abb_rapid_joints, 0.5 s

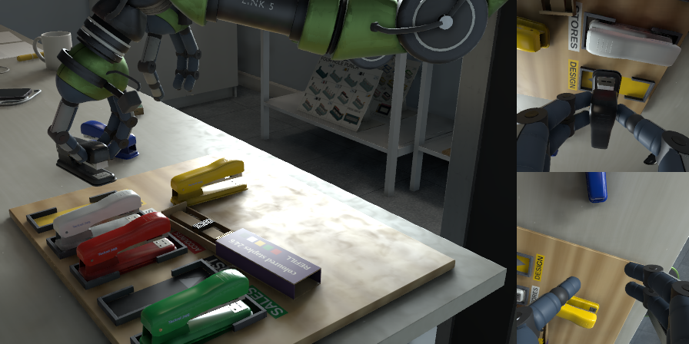R joints 26 -5 130 30 -96 142, 422 -328 897, -1 1 -100, -92 -40 0, 47, tips 0 -33 145, 12 31 147, -12 31 146. L joints -39 35 68 -17 -66 -126, 605 -213 866, -2 -30 -95, 99 10 -5, 20, tips 0 19 144, 12 -18 147, -12 -18 147. Torso joints 588. Camera 873 525 1160, -54 -74 -40, -80 59 -1
T_ROB_R: MoveAbsJ [26.1,-4.8,130.4,29.6,-96.3,141.7], vmax, fine, tool0;
T_ROB_R: g_MoveTo 46.8;
T_ROB_R: Set_thumb [0.0,-32.7,145.5];
T_ROB_R: Set_index [11.5,31.3,146.8];
T_ROB_R: Set_middle [-11.5,31.2,146.5];
T_ROB_L: MoveAbsJ [-39.3,35.1,67.8,-17.1,-66.1,-126.4], vmax, fine, tool0;
T_ROB_L: g_MoveTo 19.9;
T_ROB_L: Set_thumb [0.0,18.9,144.3];
T_ROB_L: Set_index [11.5,-17.9,146.5];
T_ROB_L: Set_middle [-11.5,-18.2,146.6];
Set_torso [588.1];

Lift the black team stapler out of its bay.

T_ROB_R: MoveAbsJ [27.1,-3.8,130.2,30.0,-97.6,141.2], vmax, fine, tool0;
T_ROB_R: Set_thumb [0.0,-32.7,145.4];
T_ROB_R: Set_index [11.5,31.4,146.8];
T_ROB_R: Set_middle [-11.5,31.3,146.4];
T_ROB_L: MoveAbsJ [-50.2,19.1,95.4,-28.1,-84.8,-109.8], vmax, fine, tool0;
T_ROB_L: g_MoveTo 5.2;
T_ROB_L: Set_thumb [0.0,-0.8,135.5];
T_ROB_L: Set_index [11.5,0.7,139.7];
T_ROB_L: Set_middle [-11.5,-0.3,139.6];
